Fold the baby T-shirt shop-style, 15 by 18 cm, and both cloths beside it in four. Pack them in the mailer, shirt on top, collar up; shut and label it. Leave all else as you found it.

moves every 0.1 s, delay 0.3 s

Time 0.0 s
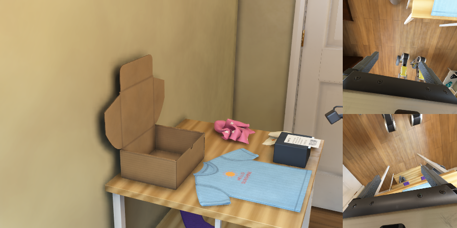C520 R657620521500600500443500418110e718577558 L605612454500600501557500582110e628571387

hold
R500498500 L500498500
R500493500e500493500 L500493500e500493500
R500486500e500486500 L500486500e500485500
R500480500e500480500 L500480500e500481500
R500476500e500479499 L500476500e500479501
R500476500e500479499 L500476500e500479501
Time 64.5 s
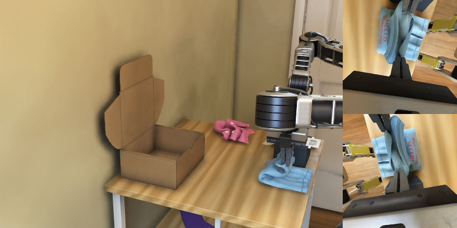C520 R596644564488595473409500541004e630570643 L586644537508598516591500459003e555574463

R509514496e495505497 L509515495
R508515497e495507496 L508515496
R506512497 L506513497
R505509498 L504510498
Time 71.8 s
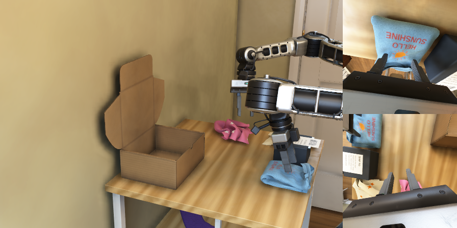C520 R564628604499596471400500506035e632571644 L594652550527595486544500590064e555575494

L513502494e500498500
L514502494e501498503
L514502494e500498501
L513503494
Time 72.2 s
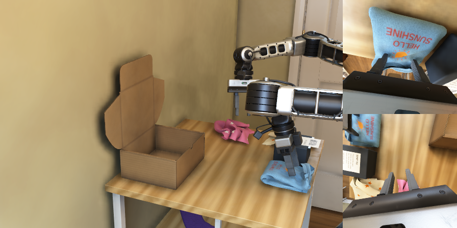C520 R563628605499596471400500504032e631570644 L597655548528595487541500591064e555577494

L512503494
L511503495
L511504495
L512504494
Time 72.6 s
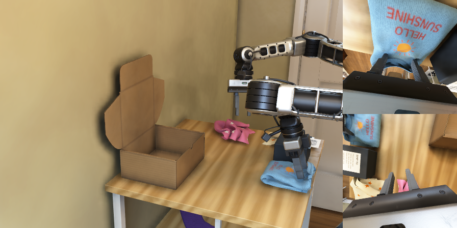C520 R563628605499596471400500504032e632571644 L603656546528595487541500591064e555576495

L512503494
L512503495
L512503495
L511503495
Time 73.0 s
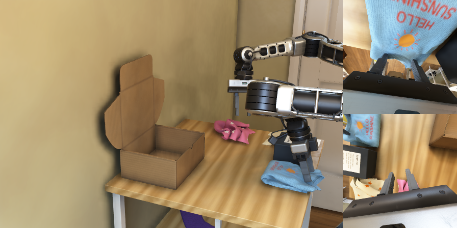C520 R563628605499596471400500504032e632571644 L608657543528595487541500591064e555577496

L511504495500500499500
L510505495499500498500
L510505495499500498500
L510504496499500497500
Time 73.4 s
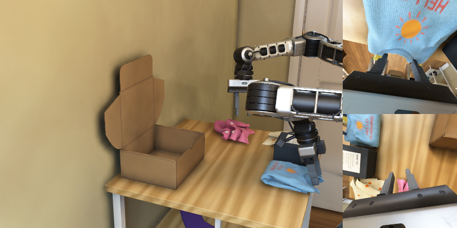C520 R563628605499596471400500504032e632571644 L613659541528595487541500591064e556578497

L510501496498500496500
L510497495498500496500
L508492496498500496500
L505488498499500497497e499493498
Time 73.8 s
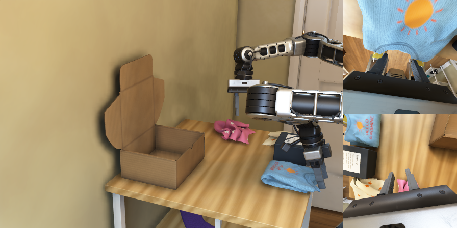C520 R563628605499596471400500504032e632571644 L618661539532594486541500591064e556581498

L501483499
L499479500
L498477501
L496477502500499500495
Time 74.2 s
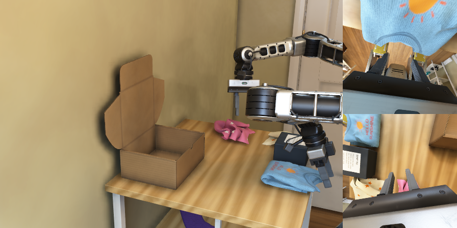C520 R563628605499596471400500504032e632571644 L621658537537592484541500591061e556580498

L492479504500497503500
L488481506501494505496
L482482507502493507500
L475482509503492508495
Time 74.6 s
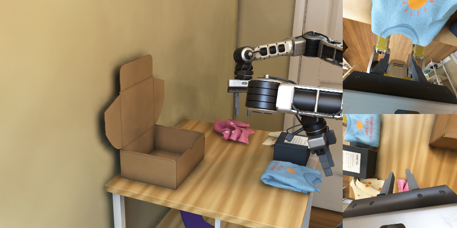C520 R563628605499596471400500504032e632571644 L620648538537592484541500591056e555575495

L469483511503492507500
L467484512502492507500
L471487511502494506500e502486492
L478491508501496504500e502489495
